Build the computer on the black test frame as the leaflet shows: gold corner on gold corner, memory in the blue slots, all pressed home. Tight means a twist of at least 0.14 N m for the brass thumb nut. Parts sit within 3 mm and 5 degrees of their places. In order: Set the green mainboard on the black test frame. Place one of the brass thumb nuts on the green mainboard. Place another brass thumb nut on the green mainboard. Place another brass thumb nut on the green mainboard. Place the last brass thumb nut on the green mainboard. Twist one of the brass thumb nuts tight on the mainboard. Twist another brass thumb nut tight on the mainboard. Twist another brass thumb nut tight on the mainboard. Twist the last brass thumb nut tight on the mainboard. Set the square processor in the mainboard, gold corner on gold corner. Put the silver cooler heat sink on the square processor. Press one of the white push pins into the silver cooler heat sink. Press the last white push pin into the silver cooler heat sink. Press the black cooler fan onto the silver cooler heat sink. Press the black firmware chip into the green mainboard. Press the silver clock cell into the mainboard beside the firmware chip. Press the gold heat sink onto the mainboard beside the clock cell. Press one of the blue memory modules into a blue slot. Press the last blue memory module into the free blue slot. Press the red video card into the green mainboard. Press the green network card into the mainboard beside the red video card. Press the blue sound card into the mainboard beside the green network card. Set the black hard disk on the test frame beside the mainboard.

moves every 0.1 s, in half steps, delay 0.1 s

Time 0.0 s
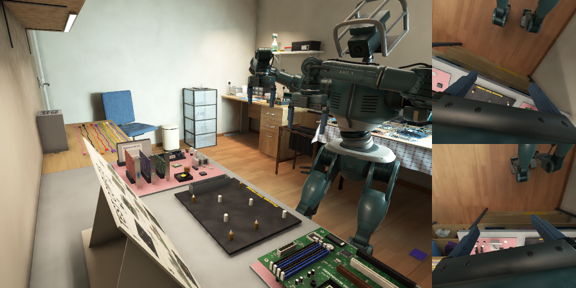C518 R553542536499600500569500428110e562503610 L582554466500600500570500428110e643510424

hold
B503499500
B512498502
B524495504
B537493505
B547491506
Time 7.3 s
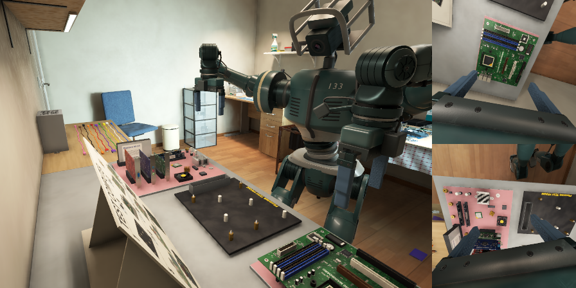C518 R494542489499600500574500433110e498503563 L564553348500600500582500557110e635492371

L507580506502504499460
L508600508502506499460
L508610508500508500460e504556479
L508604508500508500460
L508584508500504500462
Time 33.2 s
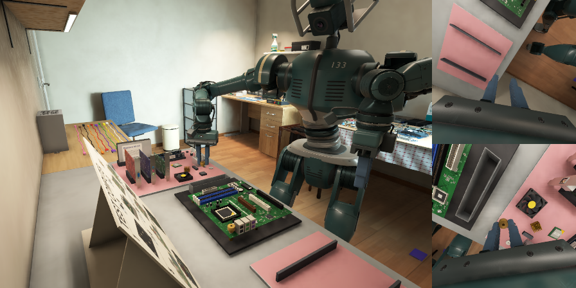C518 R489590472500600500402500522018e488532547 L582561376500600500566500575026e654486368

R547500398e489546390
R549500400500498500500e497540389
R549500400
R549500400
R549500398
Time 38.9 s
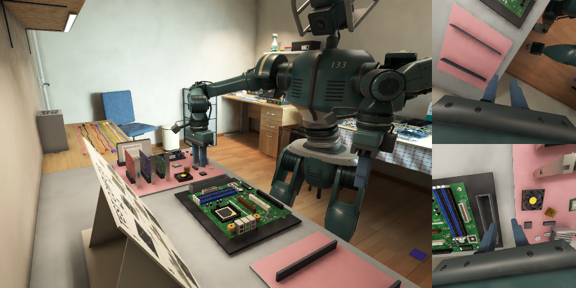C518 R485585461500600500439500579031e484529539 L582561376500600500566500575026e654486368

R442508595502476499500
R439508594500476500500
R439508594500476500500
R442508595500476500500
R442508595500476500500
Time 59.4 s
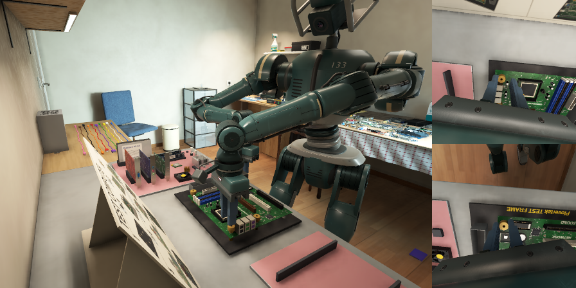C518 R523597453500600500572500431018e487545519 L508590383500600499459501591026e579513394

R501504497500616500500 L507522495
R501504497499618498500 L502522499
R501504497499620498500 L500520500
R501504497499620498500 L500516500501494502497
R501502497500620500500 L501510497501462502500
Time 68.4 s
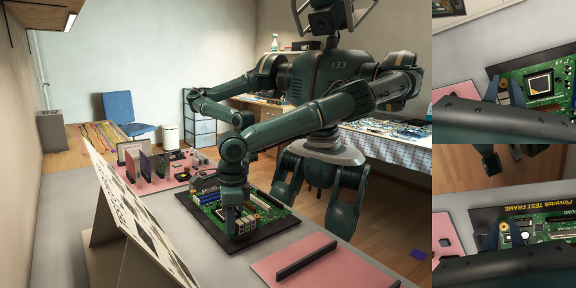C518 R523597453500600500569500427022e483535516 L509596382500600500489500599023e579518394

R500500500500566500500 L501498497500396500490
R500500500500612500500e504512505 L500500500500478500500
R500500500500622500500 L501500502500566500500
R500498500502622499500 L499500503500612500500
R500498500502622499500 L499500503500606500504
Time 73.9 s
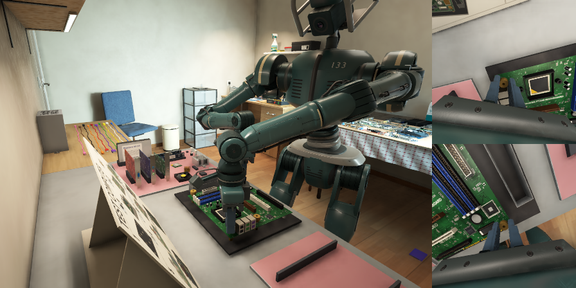C518 R523597453500600501477499597018e493555521 L509596382500600500495500600019e579518394

L500500500
hold
R500498496498492501510 L500500500502492499510
R500498496498450501504 L499500498500456500504
R500498500500404500500 L501500497500414500500
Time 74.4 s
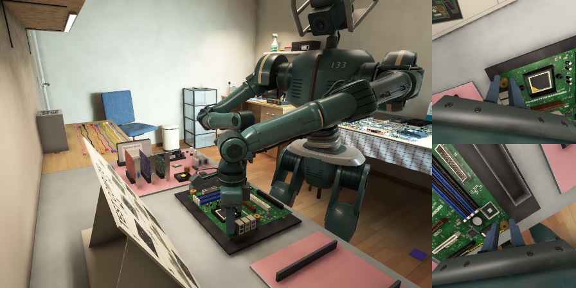C518 R523597453500600500483500599026e494555521 L509596382500600500500500600023e580518394

R498500501500382500500 L501500497500394500500
R497500499498378501500 L501500497499406498490
R500500500498380501500 L500500500500484500500
R501500502500380500500 L499500503500568500500
R501500502500380500500 L499500503500612500500
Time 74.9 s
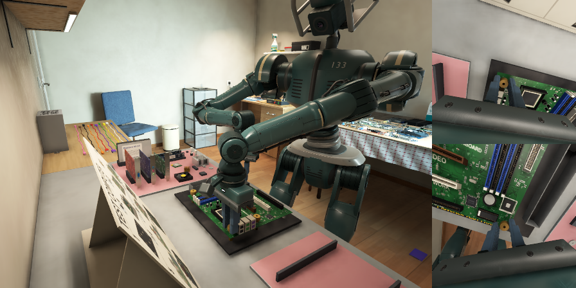C518 R523597453499600500406500533022e489549519 L509596382500600500451500587019e580517394

R500500500500378500500 L499500503500606500504
R500500500500378500500 L500500500500524500500e496496502
R500500500500378500500 L501500497500434500500
R501500502499380498500 L501498497500388500500
R500500500499380498500 L501500497500394500490
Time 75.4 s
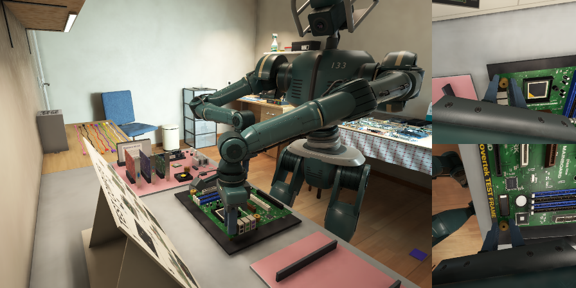C518 R523597453499600500422500438022e486543518 L509596382500600500479500598023e579517394

R500500500500378500500 L500500500500476500500
R500500500498378501500 L499500503500566500500
R500500500500380500500 L499500503500612500500
R501500502500380500500 L499500503502606499504
R500500500499378498500 L500500500502524499500
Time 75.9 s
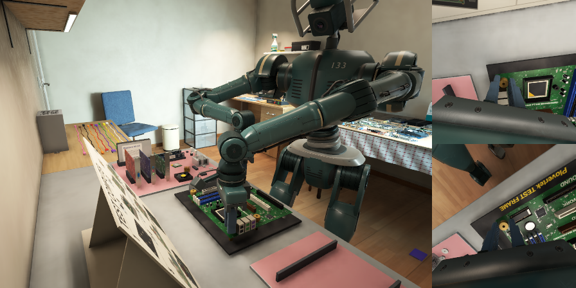C518 R523597453500600500531500405022e484537516 L509596382500600500491500600019e579518394

R500500500499394498490 L501500497500434500500
R498500501500478500500 L501500497498388501500
R500500500500568500500 L501500497498394501490
R500500500500612500500e506512504 L500500500500476500500
R500500500501620502500 L499500503500566500500
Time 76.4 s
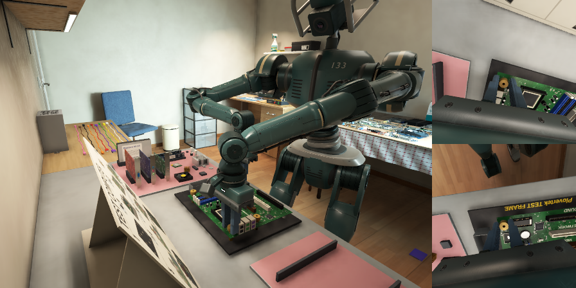C518 R523597453500600500549500413018e483535516 L509596382500600500440500580020e580517394

R500500500502622499500 L499500503500612500500
R500500500502622499500 L499500503502606499504
R501498497500620500500 L500500500502524499500
R501498497500620500500 L502500499500434500500e498490501
R501498497500622500500 L501500497498388501500
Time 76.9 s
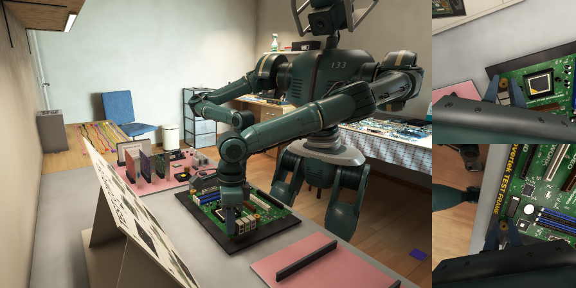C518 R523597453500600500444500417018e485540518 L509596382500600501489499599023e579519394

R501498497500622500500 L501498497498396501490
R501498497502620499500 L500500500500476500500
R501498497500620500500 L500500500502566499500
R501498497500622500500 L499500503502612499500
R501498497500622500500 L499500503500604500504
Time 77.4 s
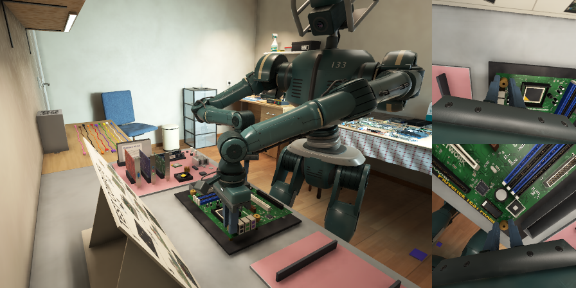C518 R523597453500600500401500513018e488547519 L509596382500600500471500596019e579517394

R500498496500622500500 L500500500500522500500
R500498496500620500500 L501500497500434500500
R500498496500620500500e513522501 L501500497500388500500
R500498496500606500510 L501500497498396501490
R500498496500524500504 L500500500500478500500
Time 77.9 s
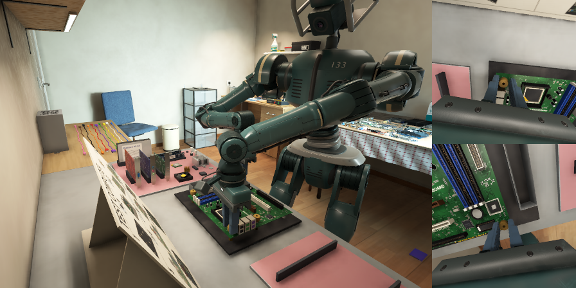C518 R523597453500600500467500594018e492553520 L509596382500600500449500586023e579518394

R499498498500434500500 L500500500500566500500
R499500503500388500500 L499500503501612502500
R500500500498378501500 L499500503503604501504
R502500499498378501500 L500500500500522500500
R500500500500378500500 L500500500500434500500
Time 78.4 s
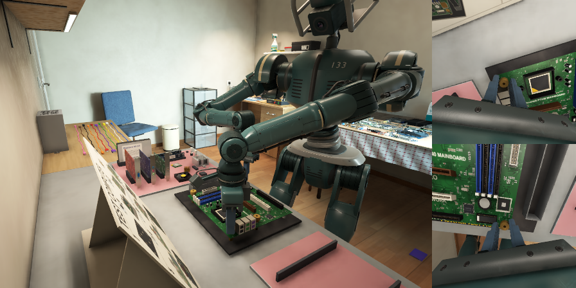C518 R523597453500600500415500553022e490550519 L509596382500600500502500600023e580518394

R499500503500378500500 L501500497500390500500e496492502
R500500500500380500500 L501500497500396500490
R500500500500380500500 L500500500500476500500
R500500500499378498500 L499500503500566500500
R501500502499378498500 L499500503500612500500
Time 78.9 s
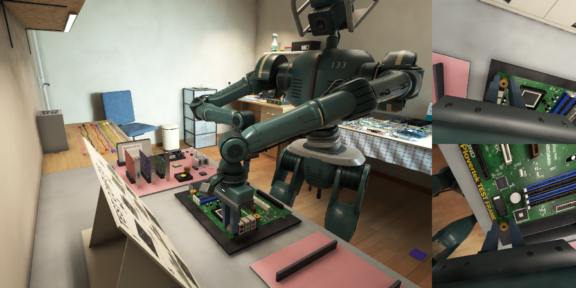C518 R523597453500600500415500447022e486543518 L509596382500600500451500587019e579517394

R501500502500380500500 L499500503500606500504
R500500500498380501500 L500500500500522500500
R500500500500378500500 L501500497500434500500
R500500500500378500500 L501500497500388500500
R500500500499380498500 L501500497500396500490
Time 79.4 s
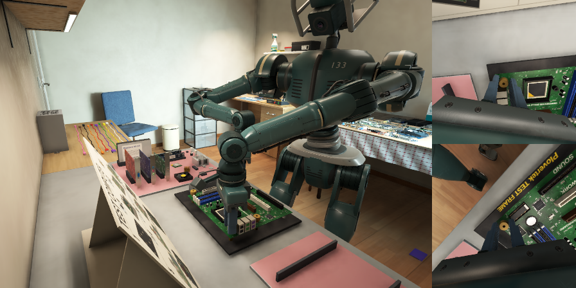C518 R523597453500600500510500401022e484538517 L509596382500600500469500595023e580518394

R498500501499380498500 L500500500500478500500
R498500501500396500490 L498500501500566500500
R500500500500478500500 L499500503500612500500
R502500499500566500500 L499500503500604500504
R500500500500612500500 L500500500500522500500e498496501
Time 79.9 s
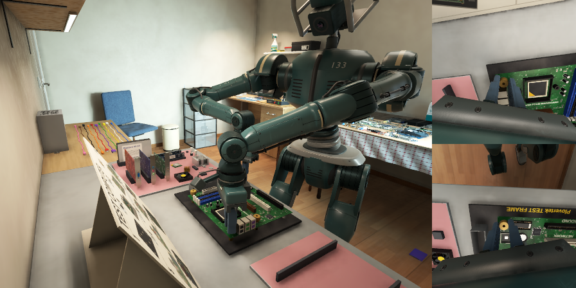C518 R523597453500600500566500425019e483534516 L509596382500600500492500600019e580518394

R500500500500620500500e506514504 L499500498500434500500
R502500499500622500500 L501498497500388500500
R502500499502622499500 L501500497500394500490
R502500499502622499500 L501500497500476500500
R501500497500620500500 L499500503500568500500
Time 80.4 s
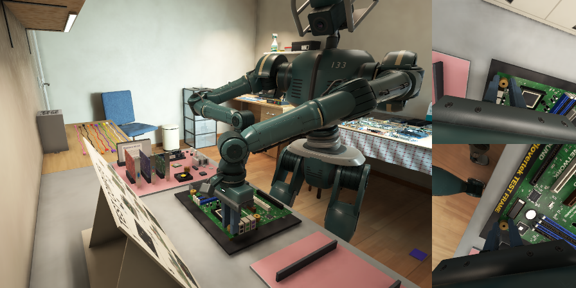C518 R523597453500600500474500403018e484539517 L509596382500600500442500582022e579517394

R501500497500620500500 L499500503500612500500
R501498497500622500500 L499500503502604499504
R501498497500622500500 L500500500500522500500
R501498497500620500500 L501500497501434502500
R501498497500620500500 L501500497501388502500
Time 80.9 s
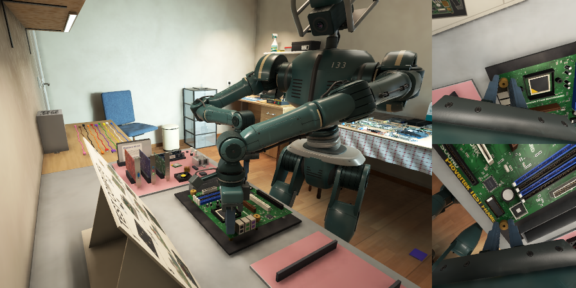C518 R523597453500600500402500481018e487545519 L509596382500600500497500600023e579518394

R500498496500622500500 L501500497500394500490
R500498496500622500500 L500500500499474498500
R500498496500622500500e513522501 L501500502500558500500
R500498496500622500500 L499500503500602500500
R500498496500612500500 L500500504500604500500
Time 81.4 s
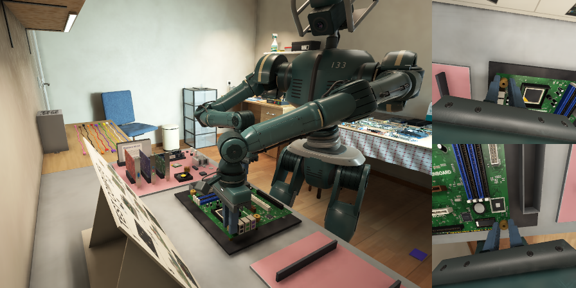C518 R523597453500600501448499586018e491552520 L509596382500600500467500594019e580518394

R498498496500572500500 L501500502502566499500
L500500500502524499500
hold
R498498496498500501500 L500500500500500500500
hold
hold
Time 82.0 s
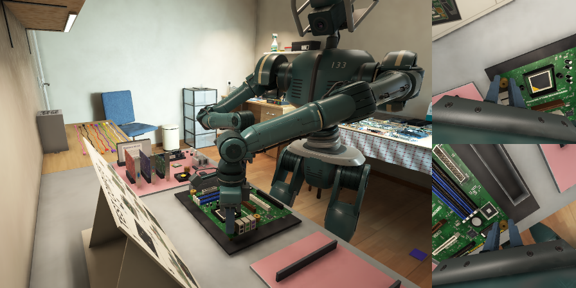C518 R523597453500600501489499599018e494555521 L509596383500600500506500600019e580519394

L501500497500454500510e499488503
L501500497500410500504
L501500497500392500500
L501500497500406500485
L499500498500484500500
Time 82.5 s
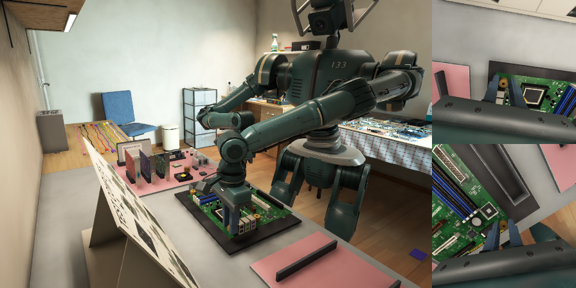C518 R523597453500600501489499599018e494555521 L509596382500600500448500585020e579517395

L499500503500568500500
L499500503500612500500
L499500503500604500504
L500500500500524500500
L501500497500434500500
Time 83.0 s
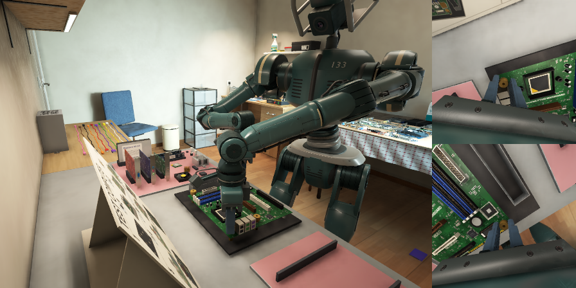C518 R523597453500600501489499599018e494555521 L509596383500600500502500600023e579518394

L500500496500388500500
L501500497500396500490
L500500500500478500500
L500500500500566500500
L499500503500612500500
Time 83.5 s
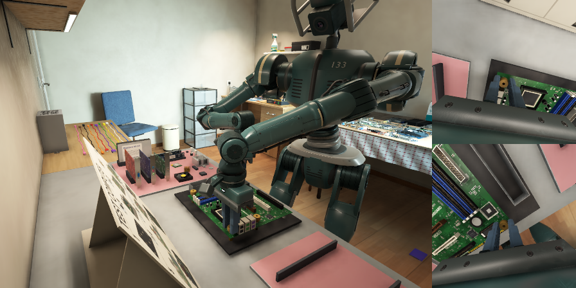C518 R523597453500600501489499599018e494555521 L509596382500600500452500587019e579517394

L499500503500604500504
L500500500500524500500
L499500498500434500500
L501500497500388500500
R498498496498490501510 L501500497500394500490
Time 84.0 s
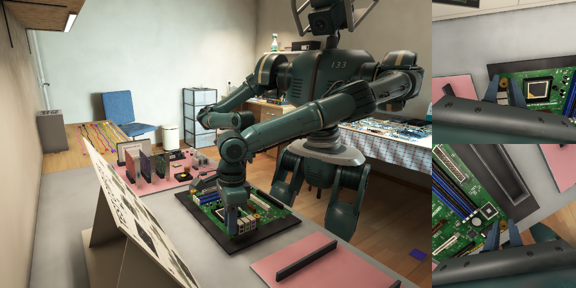C518 R523597453500600501489499599018e494555521 L509596382500600500469500595023e579518394

R498498496498450501504 L501500497500476500500
R500498500500406500500 L499500503500566500500
R500500500500382500500 L499500503500612500500
R500500500498378501500 L499500503500606500504e501494502
R500500500498378501500 L500500500500524500500
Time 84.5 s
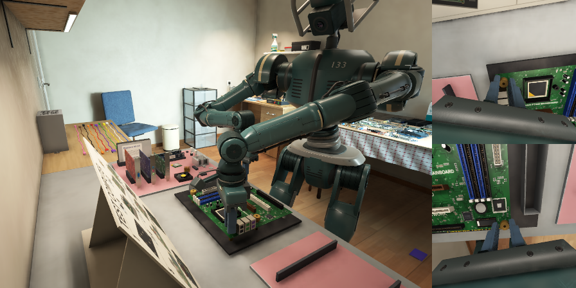C518 R523597453500600500429500570022e491551520 L509596382500600500491500600019e580518394

R500500500500380500500 L499500498500434500500
R500500500500380500500 L501500497500388500500
R500500500499378498500 L501500497500394500490
R501500502499378498500 L500500500500478500500
R501500502500380500500 L498500501500566500500
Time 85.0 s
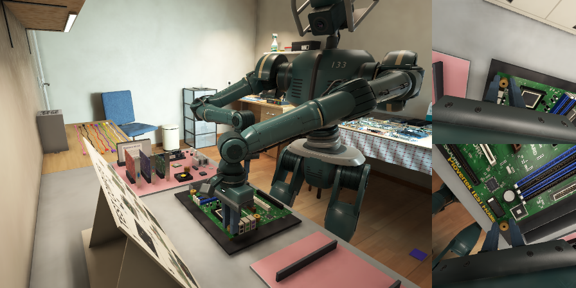C518 R523597453500600500406500467022e487544518 L509596382500600500440500580019e579517394

R500500500498380501500 L499500503501612502500
R498500501498378501500 L499500503501606502504
R500500500500378500500 L500500500500524500500
R500500500500378500500 L499500498500434500500
R500500500499380498500 L501500497500388500500
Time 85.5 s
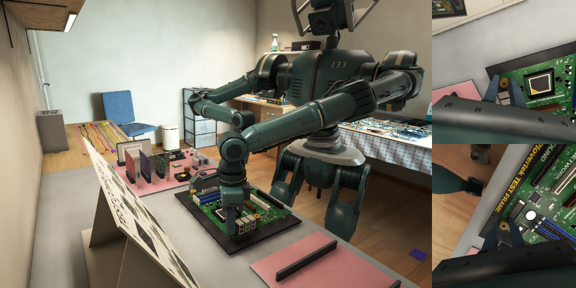C518 R523597453500600500477500403022e484539517 L509596382500600500497500600023e580518394

R500500500500380500500 L501498497500394500490
R500500500500380500500 L500500500500476500500
R500500500500396500488 L499500503500566500500
R498500501500478500500 L499500503500612500500
R500500500500566500500 L499500503500606500504
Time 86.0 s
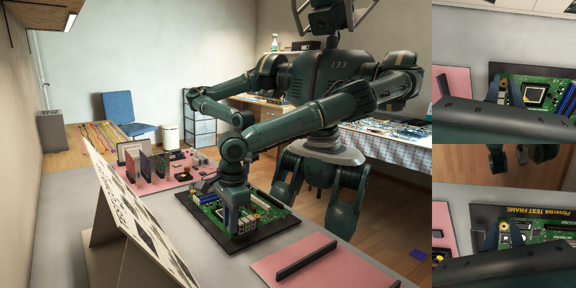C518 R523597453500600500576500435019e483534515 L509596382500600500471500596019e580518394

R500500500500612500500 L500500500500524500500
R500500500500620500500e504514505 L501500497500434500500
R500500500500622500492 L501500497500388500500e499488503
R502500499502622499500 L501500497500394500490
R502500499502620499500 L500500500500476500500
